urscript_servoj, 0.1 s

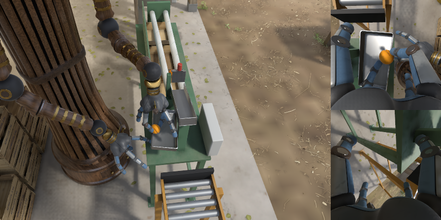R joints 69 17 -119 60 -19 -16 87, 568 -61 -17, 59 28 -75, 80 -34 50, 195, tips 0 -110 179, 110 0 179, 0 109 179, -109 0 179. L joints -3 3 -14 95 11 -77 106, 623 33 219, 29 -27 -92, -5 -96 26, 40, tips 0 30 178, 116 0 177, 0 -30 178, -116 0 177. Torso joints 651. Camera 1063 -503 1221, -36 50 -78, 79 62 3
servoj([1.1970, 0.2924, -2.0758, 1.0540, -0.3288, -0.2876, 1.5266]) # right
rq_move(0) # right
set_thumb([0.000, -0.110, 0.179]) # right
set_index([0.110, 0.000, 0.179]) # right
set_middle([0.000, 0.109, 0.179]) # right
set_ring([-0.109, 0.000, 0.179]) # right
servoj([-0.0565, 0.0487, -0.2359, 1.6626, 0.1880, -1.3423, 1.8441]) # left
rq_move(202) # left
set_thumb([0.000, 0.030, 0.178]) # left
set_index([0.116, 0.000, 0.177]) # left
set_middle([0.000, -0.030, 0.178]) # left
set_ring([-0.116, 0.000, 0.177]) # left
set_torso([0.651])

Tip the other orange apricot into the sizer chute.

servoj([-0.0987, 0.0724, -0.2655, 1.6838, 0.1637, -1.3639, 1.9413]) # left
rq_move(221) # left
set_thumb([0.000, 0.024, 0.175]) # left
set_middle([0.000, -0.021, 0.175]) # left
